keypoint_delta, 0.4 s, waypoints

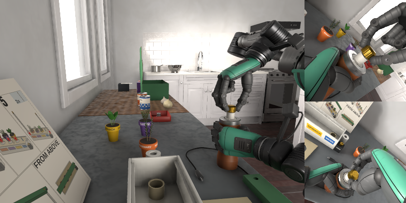R 216 124 528, -6 100 -1, -100 -6 -7, 20, tips 15 30 123, 23 64 124, 7 65 125, -10 42 56, -22 42 51. L 219 193 572, 12 4 99, 99 1 -12, 9, tips 16 -34 122, 21 -62 124, 4 -53 123, -12 -59 122, -27 -64 109. Base. Camera 299, 0 20 98, 100 1 0

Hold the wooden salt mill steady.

R499500493481499489525501531t501505499i500498500m500497499r500500500l500500500 L500502500492499502509500500t499485496i500506498m500500500r500499500l500503500 B500500500
